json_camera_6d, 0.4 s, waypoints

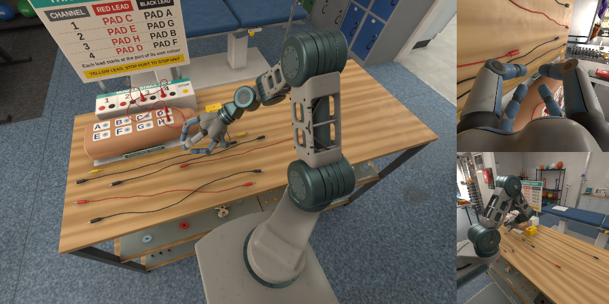R -139 -29 759, -76 52 39, -60 -78 -14, 35, tips 0 -27 157, 27 0 157, 0 27 157, -27 0 157. Base. Head -18 56. Camera 1526, 0 -56 -83
{"arm": {"position": [-0.139, -0.029, 0.759], "rotation": [-0.230, 0.341, -0.912, -0.604, -0.785, -0.142], "gripper": 0.035, "thumb": [0.000, -0.027, 0.157], "index": [0.027, 0.000, 0.157], "middle": [0.000, 0.027, 0.157], "ring": [-0.027, 0.000, 0.157]}, "base": [0.000, 0.000, 0.000], "head": [-0.316, 0.975]}

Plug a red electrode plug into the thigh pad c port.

{"arm": {"position": [-0.142, -0.004, 0.791], "rotation": [-0.183, 0.349, -0.919, -0.628, -0.761, -0.164], "gripper": 0.036, "thumb": [0.000, -0.027, 0.157], "index": [0.027, 0.000, 0.157], "middle": [0.000, 0.027, 0.157], "ring": [-0.027, 0.000, 0.157]}, "base": [0.000, 0.000, 0.000], "head": [-0.314, 0.974]}
